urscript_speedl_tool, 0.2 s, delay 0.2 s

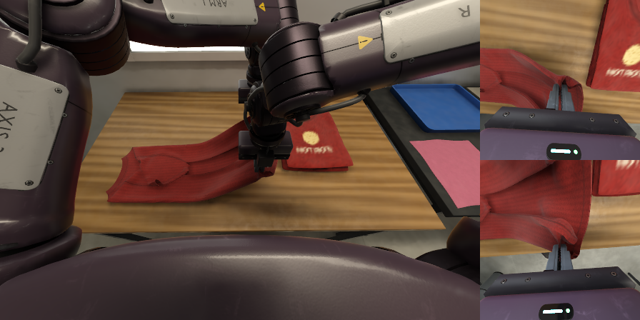R 51 376 215, -1 100 0, 100 1 1, 3. L 49 375 405, -1 100 -1, 100 1 0, 4. Base. Head 0 57. Camera 593, 0 84 54, 100 0 0

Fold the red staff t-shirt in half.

speedl(in_tool([0.000, -0.012, -0.001, 0.00, 0.00, 0.00]), a=5) # right
rq_move(255) # right
speedl(in_tool([0.000, -0.012, -0.001, 0.00, 0.00, 0.00]), a=5) # left
rq_move(240) # left
set_base([0.000, 0.196, 0.00])
set_head([0.00, 0.00])
